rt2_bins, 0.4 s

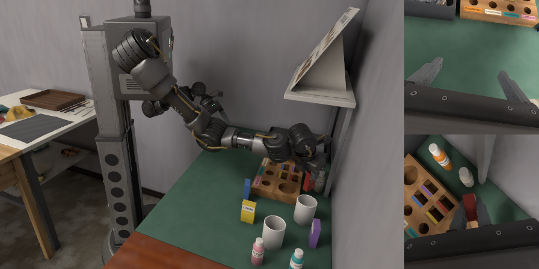R 683 -288 106, 42 27 -86, 55 -84 0, 18. L 374 87 123, 55 -35 -75, -53 -85 0, 110. Base. Camera 287 -1082 668, -1 89 -45, 100 1 1

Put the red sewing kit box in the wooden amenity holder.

0 121 146 128 127 128 167 223 128 128 128 128 128 128 0 128 128 128
